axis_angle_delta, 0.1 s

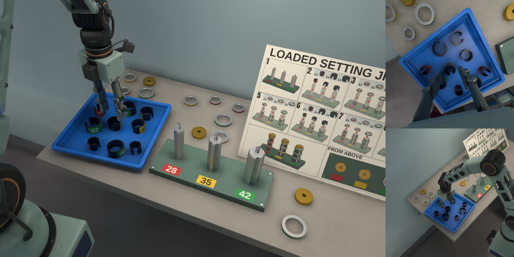R 475 22 73, 1 -1 -100, -36 -93 0, 51. Base. Camera -133 -333 653, 70 14 -70, 22 -98 2

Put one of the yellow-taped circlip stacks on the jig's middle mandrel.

position: -0.1 0.0 -1.3
